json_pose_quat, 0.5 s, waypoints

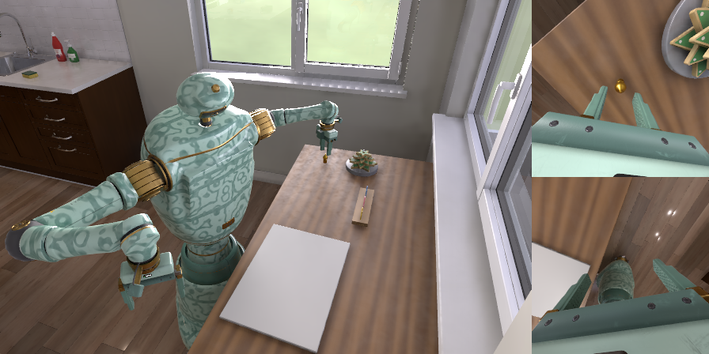R 363 -396 222, 0 -1 -100, -50 -86 1, 110. L 108 669 69, 1 0 -100, 94 -35 1, 45. Base. Camera 955 -594 943, -58 58 -56, 72 69 -4
{"right": {"position": [0.363, -0.396, 0.222], "rotation": [0.003, 0.965, -0.260, -0.001], "gripper": 0.110}, "left": {"position": [0.108, 0.669, 0.069], "rotation": [0.000, 0.823, 0.568, 0.004], "gripper": 0.045}, "base": [0.000, 0.000, 0.000]}

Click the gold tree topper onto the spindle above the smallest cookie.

{"left": {"position": [0.109, 0.671, 0.027]}}
